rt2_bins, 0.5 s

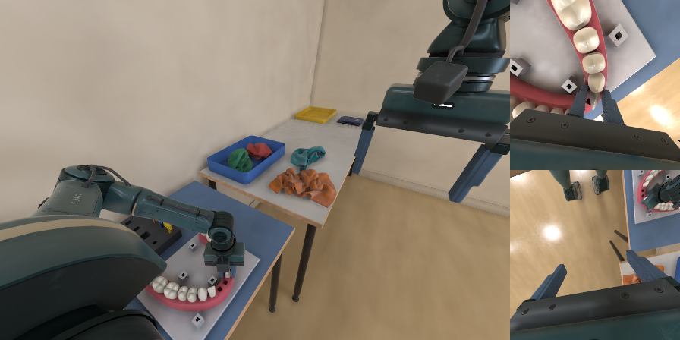R 417 6 493, 0 0 -100, 0 100 0, 110. L 325 315 63, 0 0 -100, 56 -83 0, 27. Base. Camera 103 52 645, 70 49 -52, 58 -82 0

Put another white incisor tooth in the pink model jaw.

0 128 128 128 128 128 128 0 128 131 157 129 127 130 193 128 128 128
